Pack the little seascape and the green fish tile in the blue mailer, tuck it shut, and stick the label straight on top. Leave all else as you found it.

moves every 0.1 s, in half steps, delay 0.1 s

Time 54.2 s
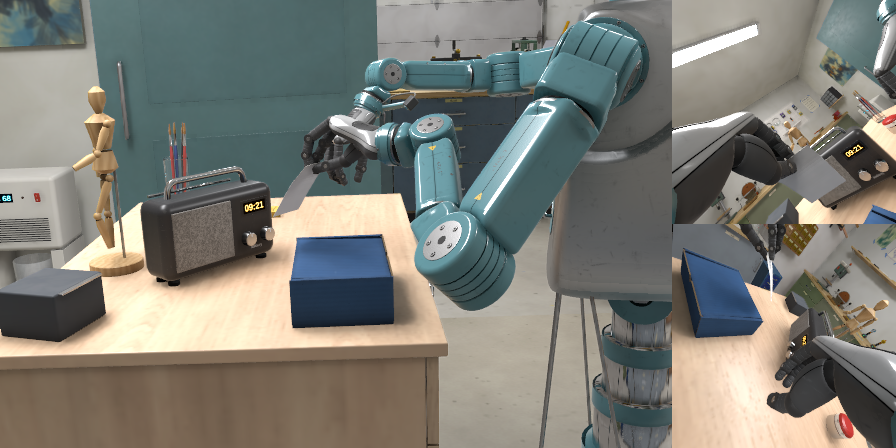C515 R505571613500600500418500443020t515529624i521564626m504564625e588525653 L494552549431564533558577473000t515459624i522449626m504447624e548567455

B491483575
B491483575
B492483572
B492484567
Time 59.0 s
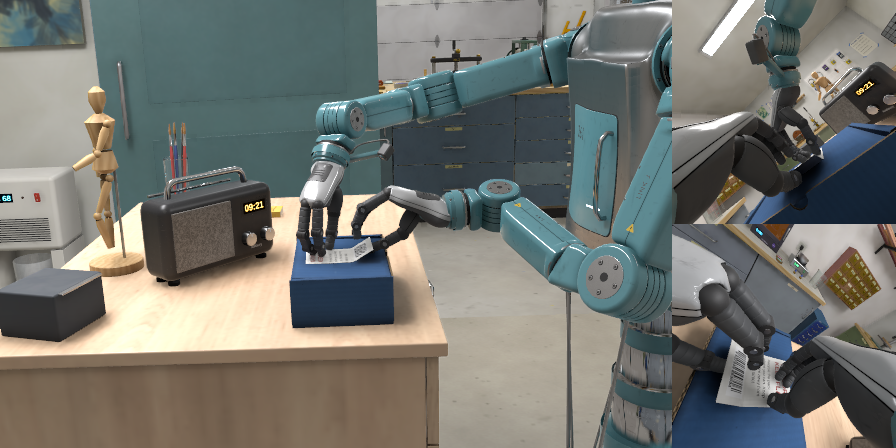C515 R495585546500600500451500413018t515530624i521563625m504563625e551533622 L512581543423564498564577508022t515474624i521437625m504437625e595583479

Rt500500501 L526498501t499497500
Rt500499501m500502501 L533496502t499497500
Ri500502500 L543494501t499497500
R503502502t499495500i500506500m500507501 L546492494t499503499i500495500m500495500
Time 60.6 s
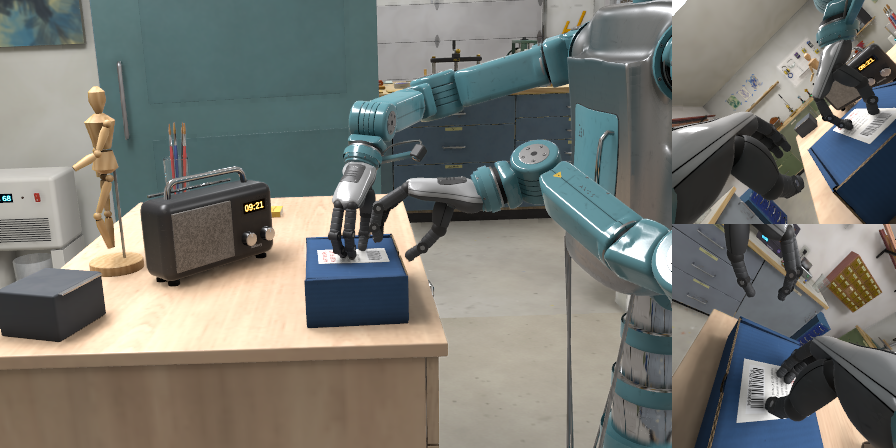C515 R508585543500600499451499413032t515524624i521570625m504570625e553533628 L522573508443582504582557494040t515480624i521426625m504425625e601566440

hold
R500482503
R500452507t500496500i500503500m499503501
R498426530t500491500i500509500m499509500
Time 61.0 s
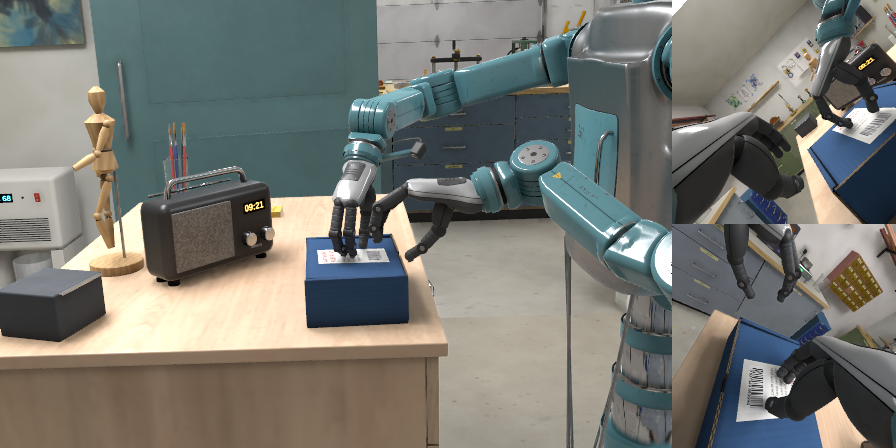C515 R508581543500600500451500413033t515523624i521571625m504571625e552531629 L522574508443582504582557494040t515480624i521426625m504425625e601567440

R497422559t500486500i500514500m500513500
R496424581
R496432585i500506500
R498448572m500502500e520470554
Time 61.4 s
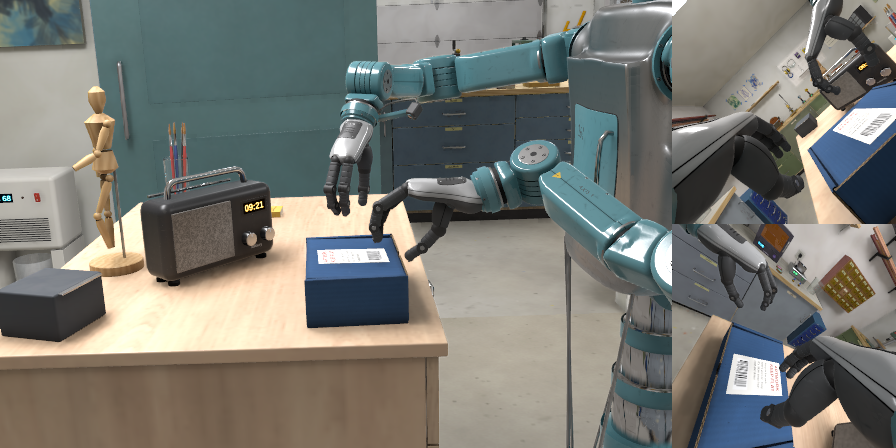C515 R507566558500600500451500413059t515510625i521584625m504583625e556524641 L522574508443582504582557494040t515480624i521426625m504425625e601567440

R498462555 L498500499
R498480530
hold
R500500500
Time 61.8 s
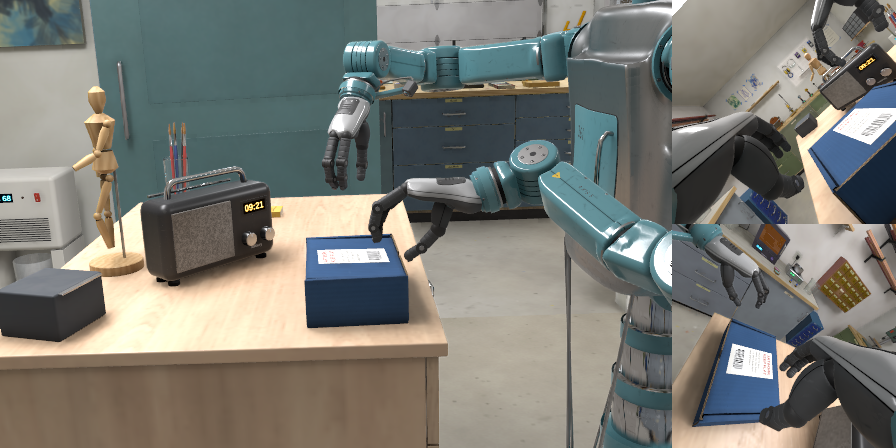C515 R507560566500600500451500413060t515509624i521584625m504584625e558521646 L522574508443582504582557494040t515480624i521426625m504425625e601567440

hold
hold
R507516480t500506500i500494500m500494500
R513534460t500511500i500489500m500489500
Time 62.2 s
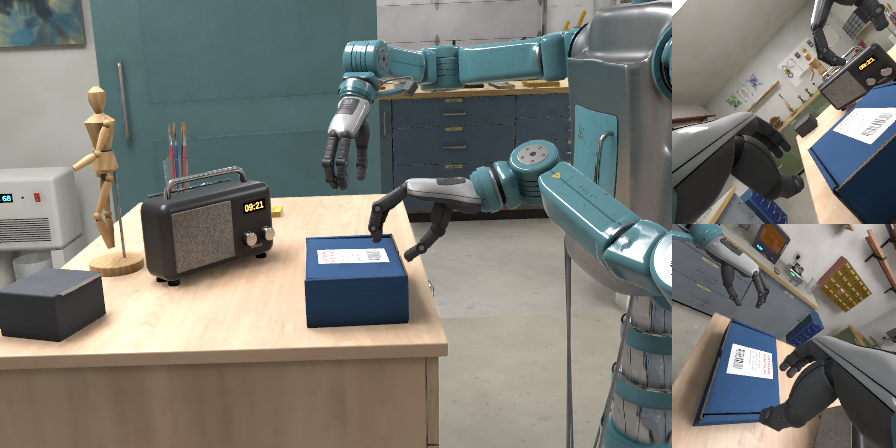C515 R508561564500600500451500413058t515510625i521583625m504583625e557521645 L522573508443582504582557494040t515480624i521426625m504425625e601567440

R521550439500498500500t500504500i500498500m500499500
R526558430t501512498i500493499m500497499
R529564425500498500500t500502500i500496500m500496500
R528564427t500503500m500495500
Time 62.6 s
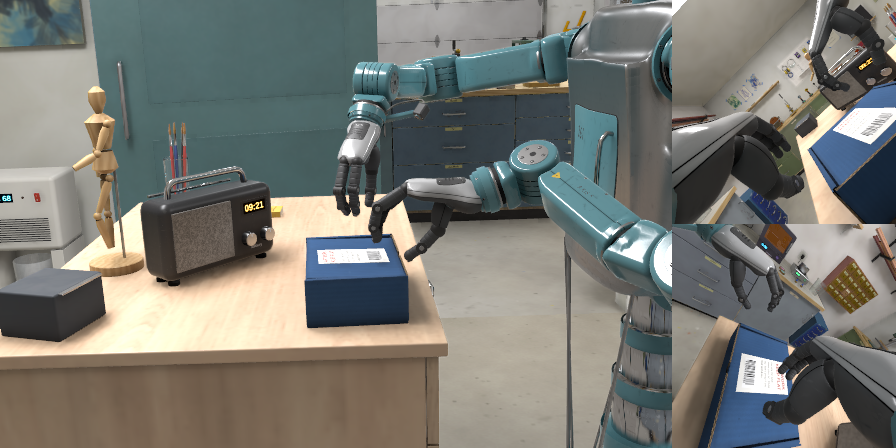C515 R513573551500600500452500412039t515521624i521574625m504576625e554527637 L522574508443582504582557494040t515480624i521426625m504425625e601567440

R521560446t500498500i500501500m500499500
R512554469499498502500t501510498i500494499m500498499e499524477
R504544488t500501500i500499500m500498500
R500532497t500504500i500497500m500498500
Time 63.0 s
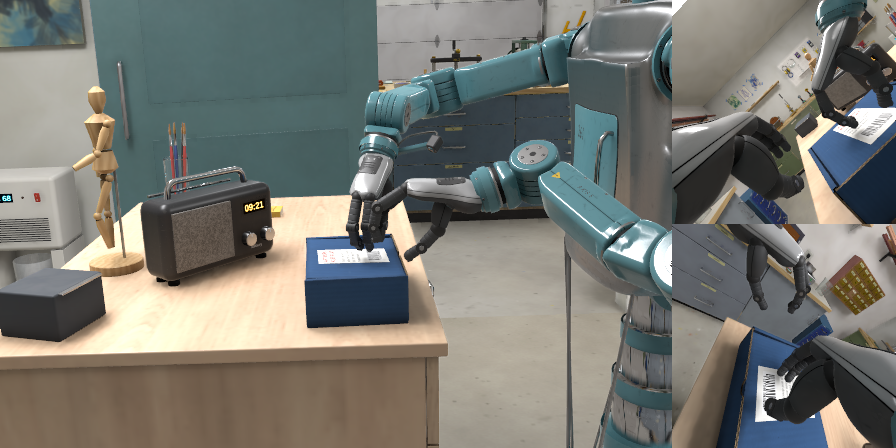C515 R515584543500600500453500412032t516525623i521570625m504573625e554532631 L522573508443582504582557494040t515480624i521426625m504425625e601566440

R500518500t499497501i500502500
hold
Rt500497501i500503501m500501501
hold
Rt500496501m500502501
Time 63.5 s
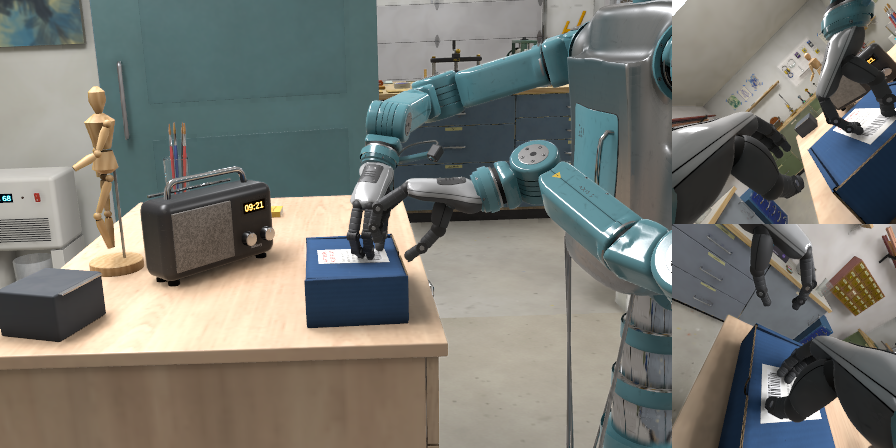C515 R515586542499600499453499412033t515523624i521571625m504571625e554533631 L522574508443582504582557494040t515480624i521426625m504425625e601566440

R500492503i500503500m500502501
R499464504
R496436519t500495499i500506500m500505500
R492422546t500490500i500510500m500510500
R486424571t500490500i500510500m500511500
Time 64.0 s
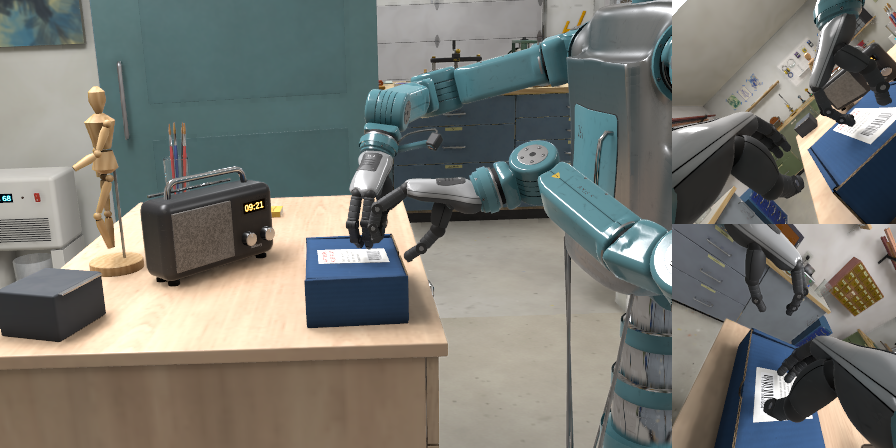C515 R515577545500600500453500412042t515518624i521576625m504575626e554528635 L522574508443582504582557494040t515480624i521426625m504425625e601566440

R484428584m500507500
R485440580e520466554
R488454565e519470543
R491470543
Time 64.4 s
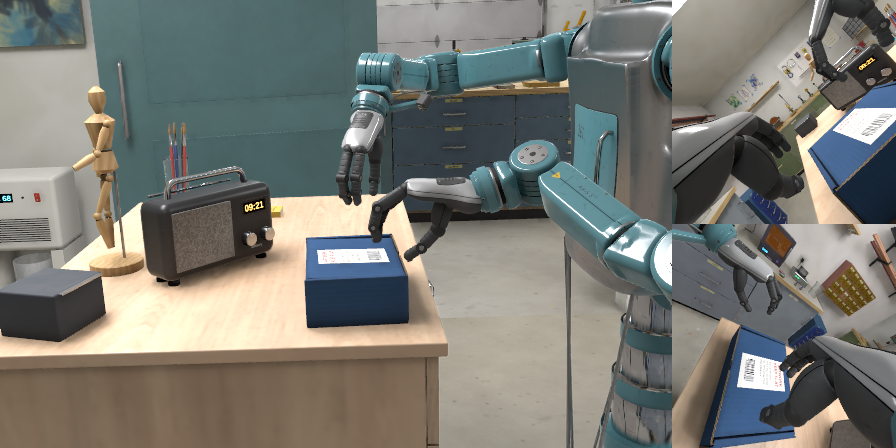C515 R512563561499600500453499412059t515510625i521584625m504584626e558521646 L522574508443582504582557494040t515480624i521426625m504425625e601567440

hold
hold
hold
hold
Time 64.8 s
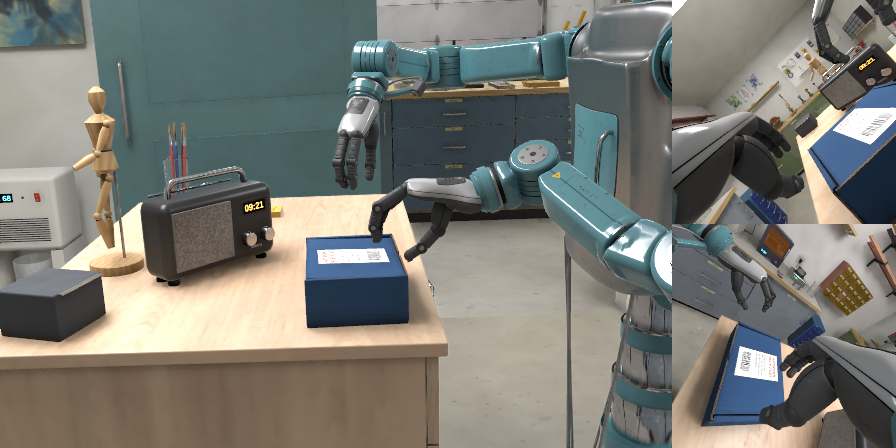C515 R511560565500600500453500412059t515510625i521584625m504584626e559520648 L522574508443582504582557494040t515480624i521426625m504425625e601566440

hold
hold
hold
hold
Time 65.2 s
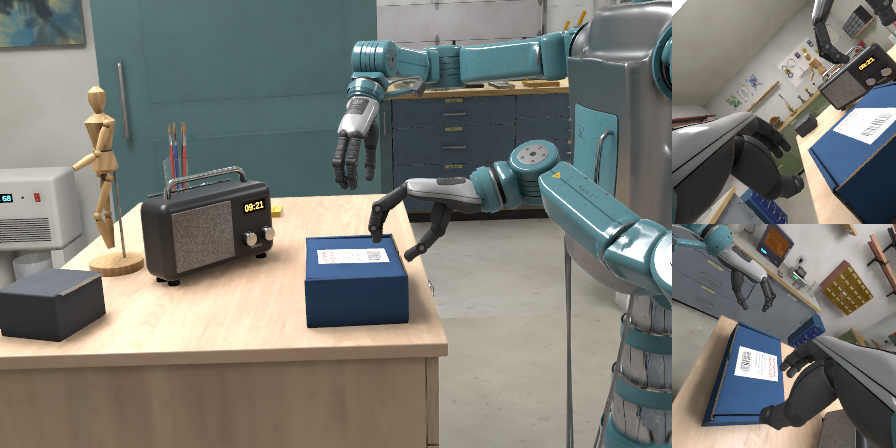C515 R511561565500600500453500412059t515510625i521584625m504584626e559520648 L522574508443582504582557494040t515480624i521426625m504425625e601566440

hold
hold
hold
hold
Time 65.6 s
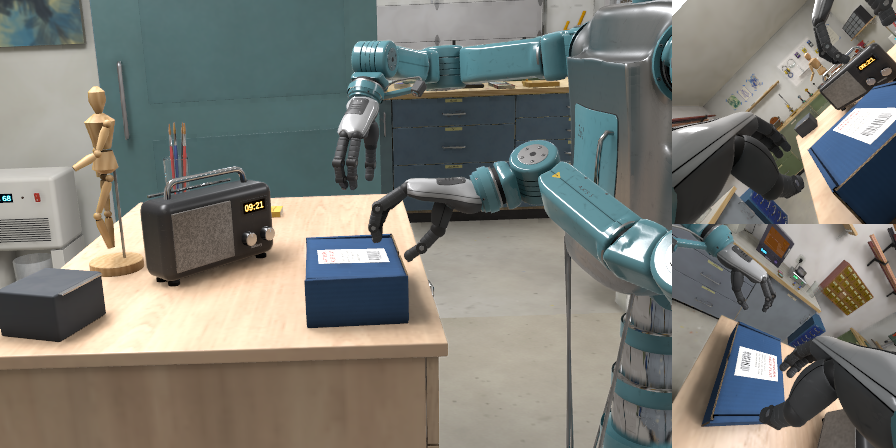C515 R511561565500600500453500412059t515510625i521584625m504584626e559520648 L522574508443582504582557494040t515480624i521426625m504425625e601566440

done
